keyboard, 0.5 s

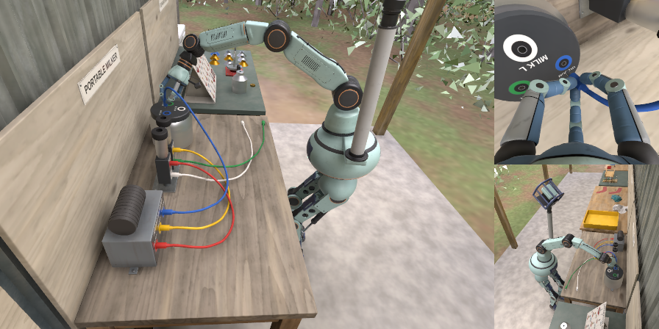R -296 558 1098, -41 78 -48, -51 -63 -59, 9, tips 0 -8 143, 15 6 146, -13 4 145. Base. Camera 1607, 5 63 78, 100 -8 0

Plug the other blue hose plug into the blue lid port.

> a1 f2 w3 k6 l8 x9 index 0 0 -1
